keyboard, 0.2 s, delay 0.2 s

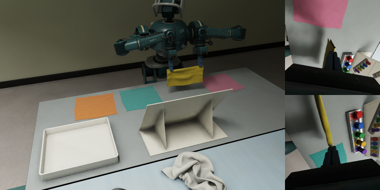R 166 620 1308, 6 97 -25, 22 -26 -94, 2. L 361 619 1352, 6 97 -25, 21 -26 -94, 2. Base. Camera 807, -1 53 85, 100 2 0

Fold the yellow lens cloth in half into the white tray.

R> x2 L> x2 B 2 -9 0.0
